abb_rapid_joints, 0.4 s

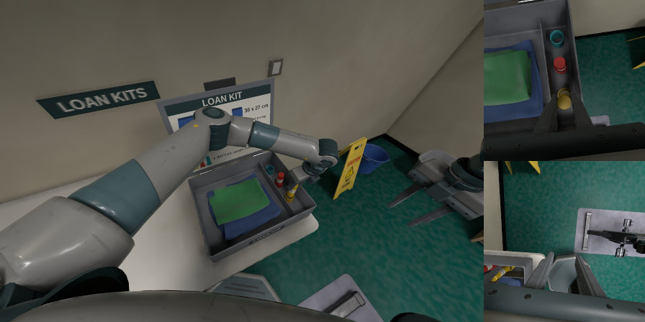R joints 85 86 -82 135 -88 93 -68, 382 -436 267, 0 0 -100, -89 -45 0, 50. L joints 81 -10 -101 83 -107 86 -53, 536 -171 119, 17 10 -98, 52 -85 0, 29. Torso joints 798. Base. Head 7 49. Camera 133 6 720, 65 8 -75, 12 -99 0
T_ROB_R: MoveAbsJ [84.8,85.9,-81.6,134.8,-88.1,92.5,-68.0], vmax, fine, tool0;
T_ROB_R: g_MoveTo 49.6;
T_ROB_L: MoveAbsJ [80.9,-9.5,-101.1,83.0,-107.3,86.2,-53.0], vmax, fine, tool0;
T_ROB_L: g_MoveTo 28.8;
Set_torso [798.0];
Set_base [0.0,0.0,0.0];
Set_head [6.9,48.8];

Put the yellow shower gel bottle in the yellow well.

T_ROB_L: MoveAbsJ [79.6,-9.7,-102.2,82.3,-108.4,85.1,-53.0], vmax, fine, tool0;
T_ROB_L: g_MoveTo 24.4;
Set_head [6.9,48.7];
